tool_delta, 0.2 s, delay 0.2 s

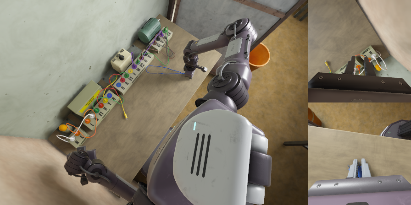R 303 1102 474, 24 97 -11, -39 0 -92, 10. L -283 888 -25, -17 98 12, -97 -15 -17, 24. Base. Camera 1939, 4 97 25, 100 -5 0

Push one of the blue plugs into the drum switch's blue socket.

R500502497500500500490 L500500500 B500500500
